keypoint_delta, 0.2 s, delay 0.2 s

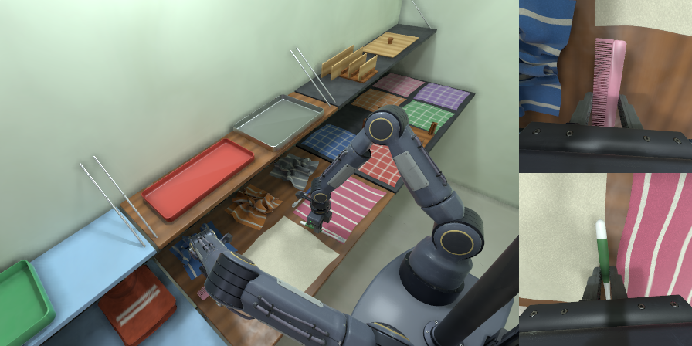R 138 962 677, 0 100 0, 55 0 83, 13. L -243 966 494, 0 100 0, 72 0 -69, 39. Base. Camera 1013, -7 69 73, 100 10 0

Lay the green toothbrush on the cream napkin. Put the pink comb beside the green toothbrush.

R474495489511500500492500499 L507490494497501503504501497 B500500500
